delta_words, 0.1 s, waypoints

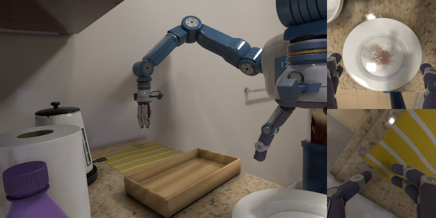R -87 192 941, -1 100 -3, -19 -3 -98, 32, tips 0 -25 145, 12 24 147, -12 24 147. L 205 140 310, 0 100 0, -58 0 81, 126, tips 0 75 145, 12 -74 147, -12 -74 147. Camera 302, -1 14 99, 100 6 0

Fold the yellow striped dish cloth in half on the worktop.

R right 7 down 33 away 10 close 1t500500500i500500500m500500500 L right 0 tipaway 0
